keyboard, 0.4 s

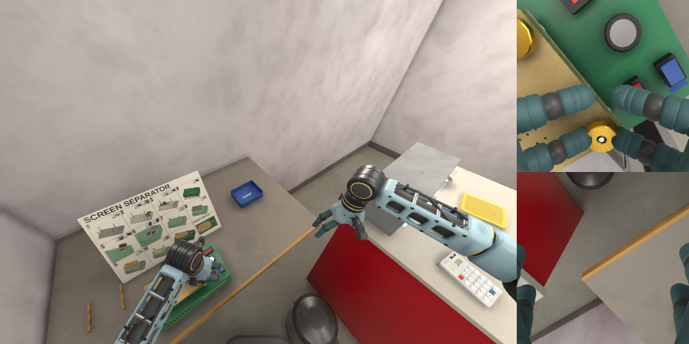R 257 521 283, 0 100 0, -100 0 0, 112, tips 19 -66 131, 19 66 131, -19 66 131, -19 -66 131. L -191 682 197, -1 100 9, 100 1 -1, 9, tips 19 13 109, 19 -13 109, -19 -15 110, -19 14 110. Base. Head 0 43. Camera 776, 0 68 73, 100 0 0

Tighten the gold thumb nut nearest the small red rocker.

L> d12 s8 e43 middle 0 1 0
